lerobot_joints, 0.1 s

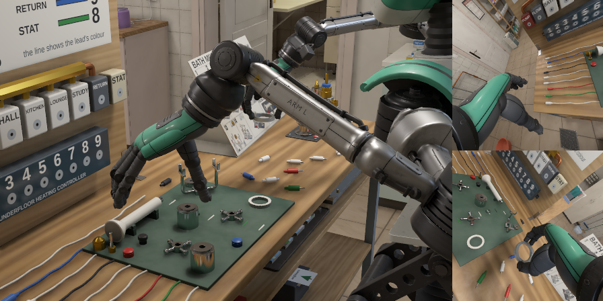R joints 122 64 -110 126 79 -56 38, 457 -141 193, 1 0 -100, 88 48 1, 47, tips 16 15 125, 24 77 125, 6 78 125, -10 43 56, -22 42 51. L joints 101 121 -68 129 83 -82 36, 312 493 273, 1 0 -100, -88 -47 -1, 96, tips 15 12 123, 21 -106 124, 4 -106 125, -13 -107 122, -28 -104 102. Torso joints 268. Base. Camera -152 1139 648, 46 -81 -36, -87 -49 0
{"right_j1.pos": 122.4, "right_j2.pos": 64.0, "right_j3.pos": -109.6, "right_j4.pos": 125.8, "right_j5.pos": 79.4, "right_j6.pos": -56.2, "right_j7.pos": 38.4, "right_grip.pos": 49, "right_thumb_x.pos": 15.7, "right_thumb_y.pos": 15.5, "right_thumb_z.pos": 124.8, "right_index_x.pos": 24.1, "right_index_y.pos": 77.5, "right_index_z.pos": 125.0, "right_middle_x.pos": 6.1, "right_middle_y.pos": 78.2, "right_middle_z.pos": 125.2, "right_ring_x.pos": -10.0, "right_ring_y.pos": 42.8, "right_ring_z.pos": 55.7, "right_little_x.pos": -21.9, "right_little_y.pos": 41.6, "right_little_z.pos": 50.6, "left_j1.pos": 100.7, "left_j2.pos": 121.4, "left_j3.pos": -67.8, "left_j4.pos": 129.4, "left_j5.pos": 83.0, "left_j6.pos": -81.7, "left_j7.pos": 36.2, "left_grip.pos": 100, "left_thumb_x.pos": 15.0, "left_thumb_y.pos": 12.0, "left_thumb_z.pos": 123.1, "left_index_x.pos": 21.1, "left_index_y.pos": -105.7, "left_index_z.pos": 124.2, "left_middle_x.pos": 4.0, "left_middle_y.pos": -106.2, "left_middle_z.pos": 125.3, "left_ring_x.pos": -12.5, "left_ring_y.pos": -106.9, "left_ring_z.pos": 121.5, "left_little_x.pos": -28.1, "left_little_y.pos": -104.4, "left_little_z.pos": 102.2, "t1.pos": 267.9, "forward.pos": 0.0, "left.pos": 0.0, "turn_left.pos": 0.0}

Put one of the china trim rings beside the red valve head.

{"right_j1.pos": 122.6, "right_j2.pos": 72.0, "right_j3.pos": -110.0, "right_j4.pos": 123.6, "right_j5.pos": 83.5, "right_j6.pos": -56.8, "right_j7.pos": 27.0, "right_grip.pos": 34, "right_thumb_x.pos": 16.2, "right_thumb_y.pos": 27.4, "right_thumb_z.pos": 123.4, "right_index_x.pos": 23.5, "right_index_y.pos": 71.5, "right_index_z.pos": 124.2, "right_middle_x.pos": 6.0, "right_middle_y.pos": 73.2, "right_middle_z.pos": 124.4, "right_ring_x.pos": -10.1, "right_ring_y.pos": 43.1, "right_ring_z.pos": 55.6, "right_little_x.pos": -21.1, "right_little_y.pos": 40.8, "right_little_z.pos": 51.0, "left_j1.pos": 100.7, "left_j2.pos": 121.4, "left_j3.pos": -67.9, "left_j4.pos": 129.5, "left_j5.pos": 82.9, "left_j6.pos": -81.6, "left_j7.pos": 36.3, "left_grip.pos": 100, "left_thumb_x.pos": 15.0, "left_thumb_y.pos": 12.0, "left_thumb_z.pos": 123.1, "left_index_x.pos": 21.1, "left_index_y.pos": -105.6, "left_index_z.pos": 124.2, "left_middle_x.pos": 4.0, "left_middle_y.pos": -106.2, "left_middle_z.pos": 125.3, "left_ring_x.pos": -12.5, "left_ring_y.pos": -106.9, "left_ring_z.pos": 121.5, "left_little_x.pos": -28.1, "left_little_y.pos": -104.4, "left_little_z.pos": 102.2, "t1.pos": 268.8, "forward.pos": -0.2, "left.pos": 0.1, "turn_left.pos": 0.0}
